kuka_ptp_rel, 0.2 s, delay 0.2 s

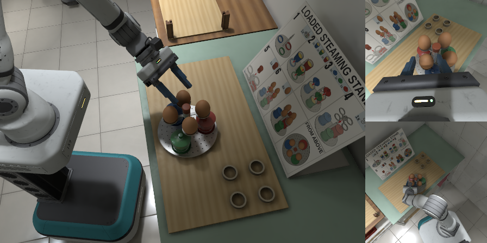R joints -31 17 137 84 -43 147, 508 90 150, 67 -39 -63, -51 -86 -1, 56. Torso joints 489. Camera 581 -386 770, -8 52 -85, 100 9 -4

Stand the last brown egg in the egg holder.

PTP_REL {A1 -4.72, A2 -4.86, A3 0.31, A4 7.97, A5 -3.09, A6 -5.70}
GRIP(98.1)
